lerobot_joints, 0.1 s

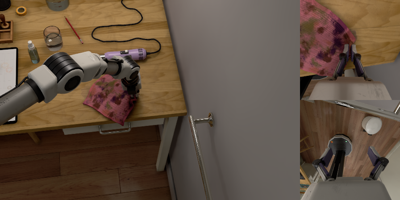R joints 147 0 97 0 -50 0, 563 -247 1098, 0 0 -100, 0 -100 0, 96. L joints 95 20 49 -3 -34 54, 697 467 779, 17 6 -98, 94 -32 15, 4. Torso joints 683. Camera 360 -282 2158, 24 44 -87, 92 -38 6
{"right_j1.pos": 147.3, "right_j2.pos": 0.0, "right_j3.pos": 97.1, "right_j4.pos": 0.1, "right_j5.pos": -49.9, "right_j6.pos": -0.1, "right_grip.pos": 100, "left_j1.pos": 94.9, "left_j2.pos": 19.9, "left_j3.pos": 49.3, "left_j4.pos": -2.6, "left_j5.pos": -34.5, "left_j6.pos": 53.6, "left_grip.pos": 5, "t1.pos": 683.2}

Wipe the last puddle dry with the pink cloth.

{"right_j1.pos": 147.3, "right_j2.pos": 0.0, "right_j3.pos": 97.0, "right_j4.pos": 0.1, "right_j5.pos": -50.0, "right_j6.pos": -0.1, "right_grip.pos": 100, "left_j1.pos": 94.3, "left_j2.pos": 19.0, "left_j3.pos": 48.9, "left_j4.pos": -2.5, "left_j5.pos": -28.6, "left_j6.pos": 53.0, "left_grip.pos": 0, "t1.pos": 683.1}
